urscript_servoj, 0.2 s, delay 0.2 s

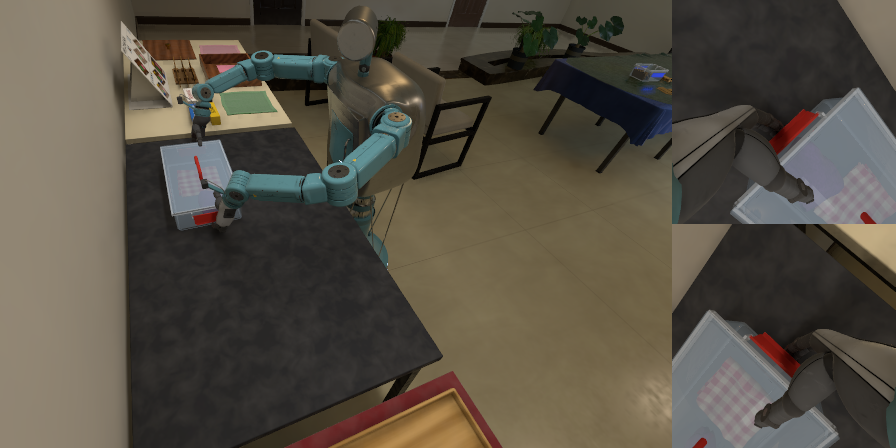R joints 93 40 -98 61 113 -56 101, 655 -218 59, 13 88 -46, 18 -47 -86, 88, tips 15 -5 124, 24 99 126, 6 99 125. L joints 92 37 -95 71 101 -53 119, 648 149 61, 17 -88 -45, -17 -48 86, 88, tips 15 4 125, 24 -99 125, 6 -98 125. Torso joints 239. Base. Camera 702 1036 850, -36 -62 -69, -91 39 12
servoj([1.6309, 0.6970, -1.7127, 1.0685, 1.9755, -0.9822, 1.7686]) # right
rq_move(20) # right
set_thumb([0.015, -0.005, 0.124]) # right
set_index([0.024, 0.099, 0.126]) # right
set_middle([0.006, 0.099, 0.125]) # right
servoj([1.6031, 0.6426, -1.6508, 1.2319, 1.7676, -0.9299, 2.0767]) # left
rq_move(21) # left
set_thumb([0.015, 0.004, 0.125]) # left
set_index([0.024, -0.099, 0.125]) # left
set_middle([0.006, -0.098, 0.125]) # left
set_torso([0.239])
set_base([0.000, 0.000, 0.0000])

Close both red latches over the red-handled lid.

rq_move(71) # right
set_thumb([0.015, 0.002, 0.124]) # right
set_index([0.024, 0.088, 0.126]) # right
set_middle([0.006, 0.093, 0.125]) # right
rq_move(66) # left
set_thumb([0.015, -0.002, 0.125]) # left
set_index([0.023, -0.092, 0.125]) # left
set_middle([0.007, -0.093, 0.125]) # left
set_base([0.000, 0.000, -0.0001])
